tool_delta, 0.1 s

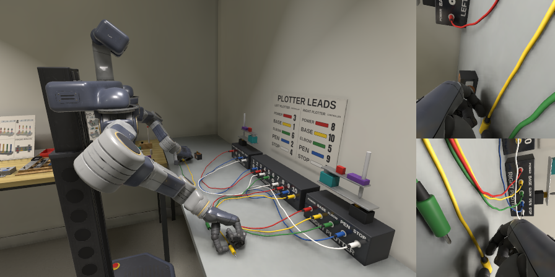R 69 486 505, 24 76 -61, 94 -4 33, 9, tips 17 30 106, 17 65 108, 6 43 74, -10 40 66, -21 39 59. L -157 486 1228, -23 75 61, -92 4 -39, 10, tips 16 -29 106, 18 -65 108, 6 -43 74, -10 -40 66, -22 -39 60. Base. Camera 486, 0 27 96, 100 1 0

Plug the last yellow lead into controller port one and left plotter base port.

R502500502500500500495t501504501i501495500m500500500r500500500l500500500 L501500502500500500493t502495500i501505500m500500500r500500500l500500500 B500500500
